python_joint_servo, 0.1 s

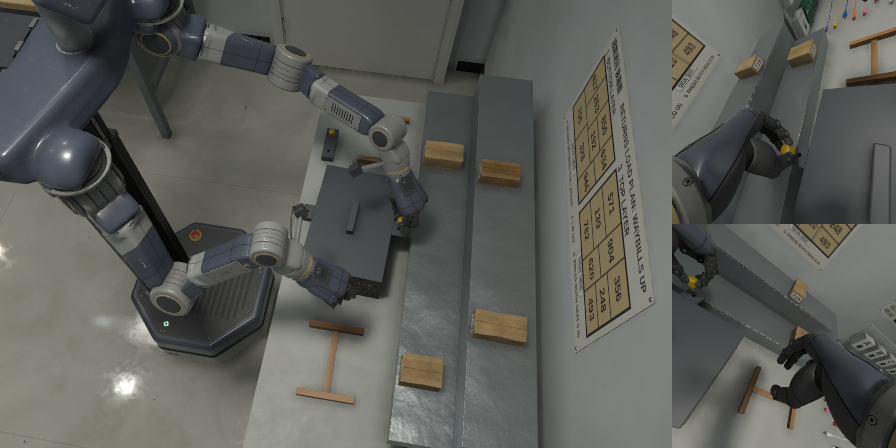R joints 30 34 -31 101 14 -92 13, 546 -241 232, 1 3 -100, 100 -9 0, 33, tips 14 23 125, 24 71 125, 6 70 125, -10 40 66, -21 39 60. L joints 4 69 -62 37 72 -55 -27, 677 -5 172, 0 0 -100, -64 77 0, 8, tips 15 -37 123, 23 -59 125, 5 -60 124, -10 -43 56, -22 -42 51. Torso joints 652. Base. Camera 621 -654 1312, -8 47 -88, 99 17 0
right.servo_j([0.526, 0.602, -0.536, 1.756, 0.243, -1.611, 0.231])
right.gripper.move(0.033)
right.move_thumb(0.014, 0.023, 0.125)
right.move_index(0.024, 0.071, 0.125)
right.move_middle(0.006, 0.070, 0.125)
right.move_ring(-0.010, 0.040, 0.066)
right.move_little(-0.021, 0.039, 0.060)
left.servo_j([0.077, 1.204, -1.091, 0.651, 1.255, -0.952, -0.477])
left.gripper.move(0.008)
left.move_thumb(0.015, -0.037, 0.123)
left.move_index(0.023, -0.059, 0.125)
left.move_middle(0.005, -0.060, 0.124)
left.move_ring(-0.010, -0.043, 0.056)
left.move_little(-0.022, -0.042, 0.051)
torso.move(0.652)
base.move(0.000, 0.000, 0.000)

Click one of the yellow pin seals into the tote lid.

right.move_thumb(0.015, 0.023, 0.125)
left.servo_j([0.067, 1.193, -1.087, 0.631, 1.254, -0.931, -0.492])
left.gripper.move(0.000)
left.move_thumb(0.017, -0.062, 0.112)
left.move_index(0.021, -0.045, 0.120)
left.move_middle(0.005, -0.047, 0.118)
left.move_ring(-0.011, -0.042, 0.056)
